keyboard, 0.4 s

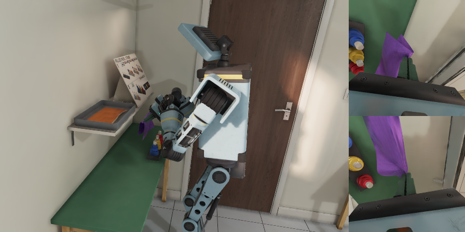R -106 530 1600, -74 67 11, -67 -74 3, 2. L -124 530 1421, -72 66 21, -69 -72 -9, 2. Base. Camera 804, 3 33 95, 100 -9 0

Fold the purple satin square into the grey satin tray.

R> z2 L> x2 B -21 63 3.8
